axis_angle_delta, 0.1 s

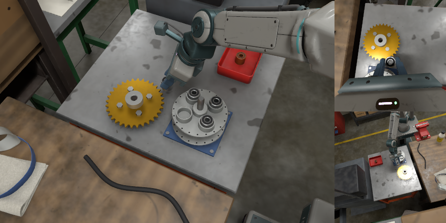R 618 -213 76, 45 9 -89, 19 -98 0, 30. Camera 383 213 702, 26 -46 -85, -90 -44 -4

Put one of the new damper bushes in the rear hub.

position: -4.2 3.1 1.4; rotation: 0.06 0.11 0.99 5.5; gripper: 0.0
